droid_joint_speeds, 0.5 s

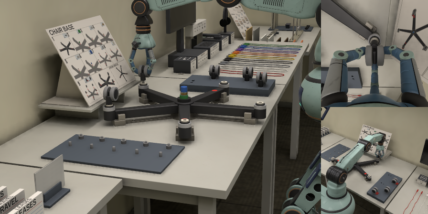R joints -4 65 32 1 76 33, 685 58 122, -1 3 -100, 87 -50 -3, 37, tips 0 -27 145, 25 14 146, -20 13 144. Torso joints 285. Base. Camera -111 2016 582, 34 -90 -28, -94 -34 -2

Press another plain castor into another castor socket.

[0.00, 0.05, 0.03, -0.01, -0.09, 0.02, 0.84, 0.002, 0.000, 0.000, 0.001, 0.000, -0.004, -0.003, 0.001, 0.003, 0.000, 0.000, 0.000, 0.000]
